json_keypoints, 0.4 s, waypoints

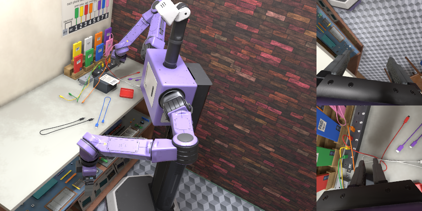R 185 -602 140, -1 -52 -85, -94 31 -18, 21. L 450 420 199, 0 0 -100, 0 100 0, 94. Base. Camera 549 1213 1215, -30 -75 -59, -95 24 18
{"right": {"points": [186.6, -539.7, 242.1, 204.6, -608.7, 143.4, 166.3, -596.2, 136.2]}, "left": {"points": [450.1, 420.5, 319.5, 450.1, 477.5, 199.5, 450.1, 363.5, 199.5]}, "base": [0.0, 0.0, 0.000]}

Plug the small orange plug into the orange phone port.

{"right": {"points": [253.2, -517.6, 269.0, 269.6, -538.6, 150.2, 235.4, -516.1, 148.6]}, "left": {"points": [450.1, 420.4, 319.4, 450.0, 477.3, 199.4, 450.0, 363.3, 199.4]}}
